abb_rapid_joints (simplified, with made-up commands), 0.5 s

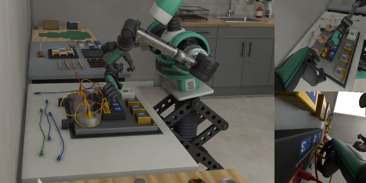R joints 82 22 -89 108 41 -28 -35, 464 191 85, 74 41 -54, -49 87 1, 1, tips 18 34 107, 19 56 108, 7 45 64, -10 43 57, -22 42 52. L joints 85 85 -48 98 119 -101 -9, 396 369 261, -42 -13 -90, -73 64 25, 12, tips 18 -28 106, 17 -66 108, 7 -43 74, -10 -41 66, -22 -39 60. Torso joints 194. Base. Camera 766 1971 680, -24 -93 -29, -97 24 4
T_ROB_R: MoveAbsJ [81.6,21.9,-89.4,108.2,41.0,-28.5,-34.9], v10, fine, tool0;
T_ROB_R: g_MoveTo 1.4;
T_ROB_R: Set_thumb [18.0,34.0,106.6];
T_ROB_R: Set_index [18.9,56.1,108.3];
T_ROB_R: Set_middle [6.7,44.8,64.0];
T_ROB_R: Set_ring [-9.7,42.7,57.1];
T_ROB_R: Set_little [-22.0,41.9,51.8];
T_ROB_L: MoveAbsJ [84.6,84.5,-47.8,97.7,119.4,-101.1,-9.5], v10, fine, tool0;
T_ROB_L: g_MoveTo 11.6;
T_ROB_L: Set_thumb [17.6,-27.9,106.4];
T_ROB_L: Set_index [17.4,-65.6,107.6];
T_ROB_L: Set_middle [6.6,-43.4,74.0];
T_ROB_L: Set_ring [-9.6,-40.7,65.7];
T_ROB_L: Set_little [-21.5,-39.2,59.7];
Set_torso [194.0];
Set_base [0.0,0.0,0.0];

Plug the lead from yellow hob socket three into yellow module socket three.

T_ROB_R: MoveAbsJ [81.3,21.7,-89.6,107.9,40.6,-28.5,-35.1], v10, fine, tool0;
T_ROB_R: g_MoveTo 0.0;
T_ROB_R: Set_thumb [18.2,41.3,103.2];
T_ROB_R: Set_index [19.8,50.2,105.1];
T_ROB_R: Set_middle [6.8,44.8,63.5];
T_ROB_R: Set_ring [-10.7,42.7,56.1];
T_ROB_R: Set_little [-21.3,41.5,51.2];
T_ROB_L: MoveAbsJ [84.6,84.4,-47.8,97.7,119.4,-101.2,-9.5], v10, fine, tool0;
T_ROB_L: g_MoveTo 11.7;
T_ROB_L: Set_thumb [17.6,-28.0,106.3];
T_ROB_L: Set_index [17.3,-65.8,107.4];
T_ROB_L: Set_middle [6.6,-43.5,74.2];
T_ROB_L: Set_ring [-9.6,-40.7,65.1];
T_ROB_L: Set_little [-21.4,-39.2,59.7];
